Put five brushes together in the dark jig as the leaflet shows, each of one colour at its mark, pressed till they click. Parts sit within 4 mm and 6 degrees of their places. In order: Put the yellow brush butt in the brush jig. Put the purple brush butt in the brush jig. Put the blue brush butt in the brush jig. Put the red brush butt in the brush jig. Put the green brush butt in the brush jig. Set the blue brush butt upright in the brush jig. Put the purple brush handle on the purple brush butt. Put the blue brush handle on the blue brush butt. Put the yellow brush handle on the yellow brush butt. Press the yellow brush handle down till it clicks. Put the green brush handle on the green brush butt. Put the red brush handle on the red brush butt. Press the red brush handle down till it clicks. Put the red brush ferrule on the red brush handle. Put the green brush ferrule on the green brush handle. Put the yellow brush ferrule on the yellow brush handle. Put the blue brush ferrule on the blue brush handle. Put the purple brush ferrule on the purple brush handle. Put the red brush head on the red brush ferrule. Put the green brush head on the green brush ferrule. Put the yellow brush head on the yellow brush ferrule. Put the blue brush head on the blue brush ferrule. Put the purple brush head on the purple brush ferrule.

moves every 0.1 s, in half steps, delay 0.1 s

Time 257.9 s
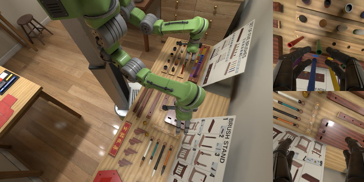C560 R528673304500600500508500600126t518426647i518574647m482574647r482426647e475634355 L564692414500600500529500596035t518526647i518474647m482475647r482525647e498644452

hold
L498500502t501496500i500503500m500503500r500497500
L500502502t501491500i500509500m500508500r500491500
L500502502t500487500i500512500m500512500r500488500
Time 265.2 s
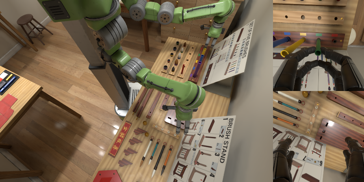C560 R528673304500600500508500600126t518426647i518574647m482574647r482426647e475634355 L599686433500600499546501589007t518510645i518487646m482495642r482504643e525632454

Lt500501500i500500501m500500501r500500501
Lt500501500i500499500m500499500r500501500
L498498502t500501499i500499499m500499499r500501499
Lt500501499i500498499m500499499r500501499
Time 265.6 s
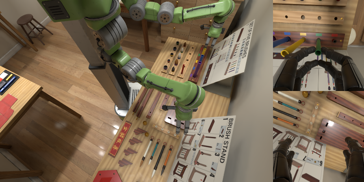C560 R528673304500600500508500600126t518426647i518574647m482574647r482426647e475634355 L600686433500600499546501589011t518512646i518485647m482493644r482507644e525632454

Lt500505500i500495500m500494500r500507500
L498492502502500500500t500512501i500489500m500487502r500514502
L498470500i500491501m500486503r500515503
L496448500t500507501i500495501m500489503
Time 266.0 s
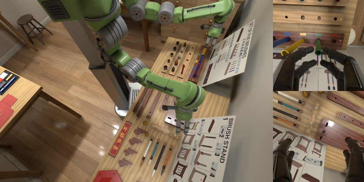C560 R528673304500600500508500600126t518426647i518574647m482574647r482426647e475634355 L599685433500600500546500589026t518520646i518479646m482485644r482515644e525631454

L490442497m500493501r500506501
L479450489m500496501r500503501
L458462470500496500500
L437474453500494500500
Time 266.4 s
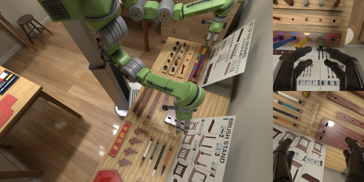C560 R528673304500600500508500600126t518426647i518574647m482574647r482426647e475634355 L597674432500600500545500589033t518525647i518476647m482476646r482523646e524627453

L421480440500492500500r500501500
L414486435500490502500
L410494435500488502500e445506481
L412502435500486502500e447508483
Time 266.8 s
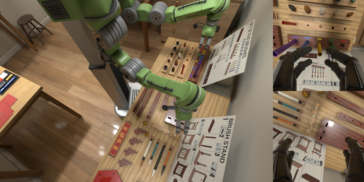C560 R528673304500600500508500600126t518426647i518574647m482574647r482426647e475634355 L581671419501600500540499592033t518525647i518476647m482476647r482524647e514627450

L412514435500486502500e449514485
L414526437498488504500
L425542444498492502500
L439554453498494502500
